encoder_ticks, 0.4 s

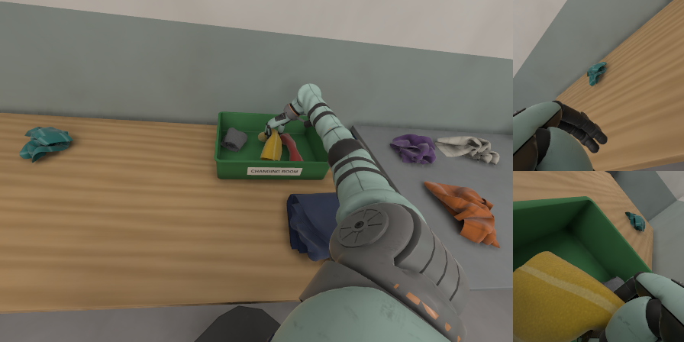R joints 41 65 -1 44 122 -104 -46, 510 -574 88, 3 -2 -100, 65 76 0, 1, tips 13 28 105, 18 42 105, 4 43 106. L joints 22 49 -3 143 76 -114 74, 423 238 165, 17 -3 -99, -97 17 -17, 34, tips 13 -16 104, 17 -62 105, 3 -63 105. Torso joints 225. Base. Head -44 40. Camera 130 -60 550, 45 -53 -72, -69 -72 10
2509,2784,2042,2544,3439,863,1522,1,13,28,105,18,42,105,4,43,106,2301,2601,2016,3677,2916,748,2892,34,13,-16,104,17,-62,105,3,-63,105,225,0,0,2048,1549,2502

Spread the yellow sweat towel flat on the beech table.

2532,2849,2036,2631,3517,785,1673,0,14,44,100,17,33,102,4,37,103,2301,2601,2016,3677,2916,748,2892,34,13,-17,104,17,-62,105,3,-63,105,225,0,0,2048,1549,2502
